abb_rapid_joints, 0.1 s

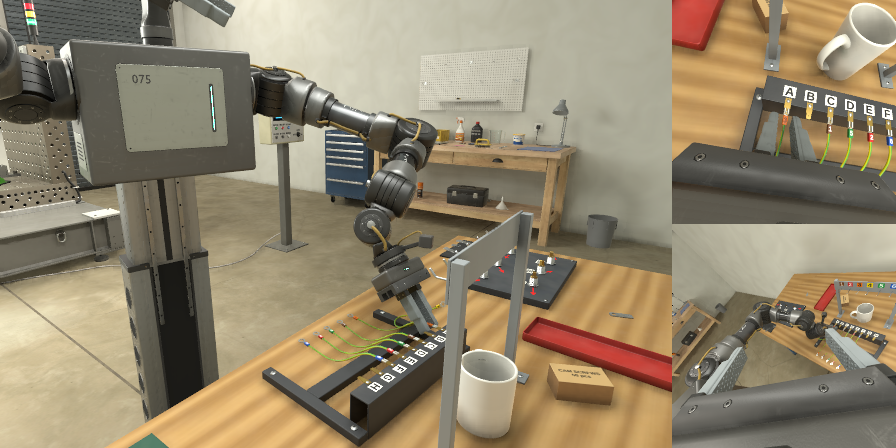R joints 126 27 -60 136 -58 3 -6, 334 33 604, 29 82 -50, 83 -47 -29, 110. L joints 67 40 -96 100 -45 -55 -41, 603 275 59, 63 10 -77, 15 -99 0, 18. Torso joints 849. Camera 1073 -287 457, -77 58 -27, 60 80 0
T_ROB_R: MoveAbsJ [125.6,27.4,-60.4,135.6,-57.9,3.4,-5.9], vmax, fine, tool0;
T_ROB_R: g_MoveTo 110.0;
T_ROB_L: MoveAbsJ [67.2,40.4,-96.2,100.5,-45.3,-55.3,-40.7], vmax, fine, tool0;
T_ROB_L: g_MoveTo 17.7;
Set_torso [849.4];

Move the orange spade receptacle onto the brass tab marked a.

T_ROB_R: MoveAbsJ [125.5,27.4,-60.4,135.5,-57.9,3.4,-6.0], vmax, fine, tool0;
T_ROB_L: MoveAbsJ [67.2,40.3,-96.1,100.4,-45.5,-55.2,-40.7], vmax, fine, tool0;
T_ROB_L: g_MoveTo 20.3;
